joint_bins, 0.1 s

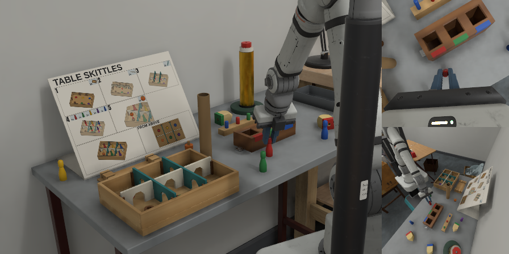R joints 7 14 128 -3 14 5, 534 -63 55, 39 -6 -92, -16 -99 0, 14. Torso joints 381. Camera -613 614 641, 87 -33 -38, -37 -93 -5

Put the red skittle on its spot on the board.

129 124 127 130 134 126 1 128
